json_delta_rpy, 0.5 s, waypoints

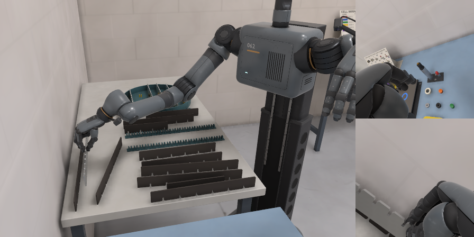R 744 -348 111, 16 -9 -98, 87 -46 18, 0, tips 16 39 123, 24 54 125, 6 54 124, -13 42 57. L 470 415 454, 0 1 -100, -100 -9 0, 96, tips 17 13 122, 29 -106 123, 6 -107 125, -18 -107 121. Base. Camera 1161 634 725, -60 -67 -44, -74 67 0

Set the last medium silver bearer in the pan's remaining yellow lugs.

{"right": {"position": {"x": -27.5, "y": -20.8, "z": 2.8}, "thumb": {"thumb_x": 4.4, "thumb_y": 27.4, "thumb_z": -13.0}, "index": {"index_x": -0.9, "index_y": -15.7, "index_z": -7.1}, "middle": {"middle_x": 0.0, "middle_y": -12.7, "middle_z": -6.9}, "ring": {"ring_x": 0.2, "ring_y": -0.8, "ring_z": 0.4}}, "left": {"position": {"x": -0.9, "y": 0.4, "z": 0.2}, "rotation": {"roll": 0.0, "pitch": -0.1, "yaw": 0.0}}}
